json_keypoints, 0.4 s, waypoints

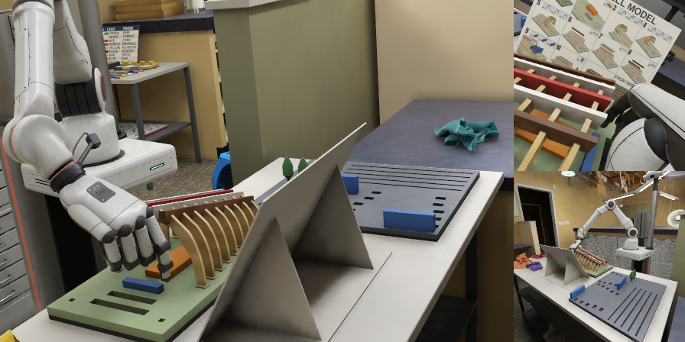R 575 -283 70, -3 16 -99, 99 16 0, 63, tips 22 9 177, 21 124 178, 9 62 105, -14 57 94, -30 56 85. Base. Camera 1469 -928 575, -64 71 -31, 76 64 -10
{"arm": {"points": [578.1, -302.3, 188.8, 533.6, -290.0, 70.5, 615.4, -276.6, 70.2], "thumb": [21.5, 8.9, 176.9], "index": [21.5, 124.2, 177.8], "middle": [8.8, 62.0, 105.3], "ring": [-13.7, 56.9, 93.7], "little": [-30.0, 55.5, 84.7]}, "base": [0.0, 0.0, 0.000]}

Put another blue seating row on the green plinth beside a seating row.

{"arm": {"points": [606.5, -276.9, 321.9, 555.4, -272.1, 202.4, 654.3, -255.4, 202.9], "thumb": [21.5, -2.7, 176.8], "index": [21.2, 135.7, 177.8], "middle": [8.8, 61.6, 104.8], "ring": [-13.8, 56.9, 93.8], "little": [-30.4, 55.3, 84.8]}}
